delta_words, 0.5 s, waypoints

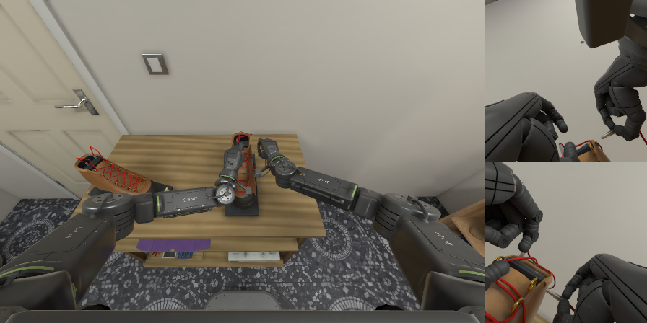R 65 532 511, -31 74 60, -5 -64 77, 0, tips 15 31 90, 16 44 92, 5 37 54, -8 36 48, -18 35 44. L 2 511 475, 32 45 83, -1 88 -47, 7, tips 14 -26 90, 15 -53 92, 5 -36 62, -8 -34 55, -18 -32 50. Base. Head 0 50. Camera 718, 0 77 64, 100 0 0

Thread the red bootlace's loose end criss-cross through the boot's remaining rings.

R left 10 down 4 away 5 tipnear 1 open 1t500503498i501495497m500500500r500499501l500500500 L right 7 down 9 away 15 tipaway 0t500500500i500499500m500501500r500500500l501500500 B500500500 E500500
